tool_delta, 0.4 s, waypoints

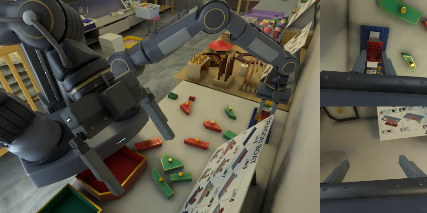R -34 255 197, 51 77 -38, 60 0 80, 110. L 416 567 648, 0 100 0, -87 0 50, 31. Base. Camera 692, -2 63 78, 100 3 0

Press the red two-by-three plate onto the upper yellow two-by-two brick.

R500500500 L500500517500500500470 B500500500
